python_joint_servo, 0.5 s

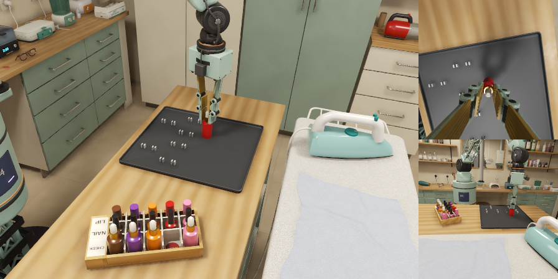R joints -34 42 105 0 34 -38, 662 423 95, 0 0 -100, 95 -32 0, 26. Torso joints 148. Camera 956 -569 729, -22 78 -58, 95 30 4
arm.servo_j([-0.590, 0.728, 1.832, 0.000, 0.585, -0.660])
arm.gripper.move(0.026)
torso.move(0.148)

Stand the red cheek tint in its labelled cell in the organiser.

arm.servo_j([-0.589, 0.708, 1.828, 0.000, 0.609, -0.662])
arm.gripper.move(0.014)
